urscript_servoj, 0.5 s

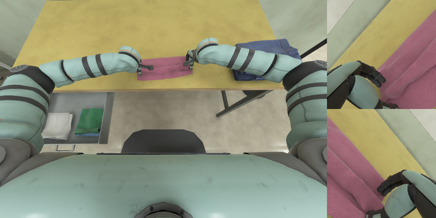R joints 64 51 -68 102 58 -75 88, 552 -141 828, 0 0 -100, 99 13 0, 41, tips 13 12 105, 18 65 106, 4 66 106. L joints 62 47 -67 109 59 -97 114, 517 126 829, 0 0 -100, -99 -13 0, 45, tips 13 -9 104, 18 -66 105, 4 -66 105. Torso joints 227. Base. Head 0 63. Camera 127 0 1322, 32 0 -95, 0 -100 0
servoj([1.1226, 0.8877, -1.1892, 1.7827, 1.0050, -1.3066, 1.5346]) # right
rq_move(126) # right
set_thumb([0.013, 0.012, 0.105]) # right
set_index([0.018, 0.065, 0.106]) # right
set_middle([0.004, 0.066, 0.106]) # right
servoj([1.0878, 0.8120, -1.1728, 1.9051, 1.0312, -1.6988, 1.9974]) # left
rq_move(114) # left
set_thumb([0.013, -0.009, 0.104]) # left
set_index([0.018, -0.066, 0.105]) # left
set_middle([0.004, -0.066, 0.105]) # left
set_torso([0.227])
set_base([0.000, 0.000, 0.0000])
set_head([-0.0010, 1.1004])

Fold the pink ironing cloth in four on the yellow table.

servoj([1.1153, 0.8869, -1.1908, 1.7857, 0.9957, -1.3054, 1.5395]) # right
rq_move(142) # right
set_thumb([0.013, 0.016, 0.104]) # right
set_index([0.018, 0.064, 0.106]) # right
set_middle([0.004, 0.064, 0.105]) # right
servoj([1.0846, 0.8122, -1.1728, 1.8884, 1.0203, -1.6774, 1.9801]) # left
rq_move(160) # left
set_thumb([0.013, -0.015, 0.104]) # left
set_index([0.018, -0.063, 0.105]) # left
set_middle([0.003, -0.064, 0.105]) # left
set_head([-0.0018, 1.0986])
